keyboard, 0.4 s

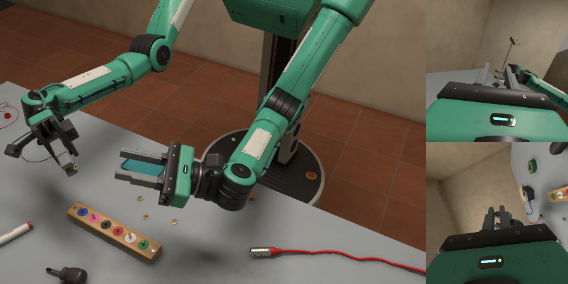R -277 525 504, 54 0 -84, 16 98 11, 13. L -158 486 472, -95 -30 0, 5 -17 98, 36. Camera 735, 0 68 74, 100 0 0

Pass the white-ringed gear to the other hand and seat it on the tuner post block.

R> d3 r8 s7 i1 e4 l13 x12 L> a42 f15 s2 i3 e6 j5
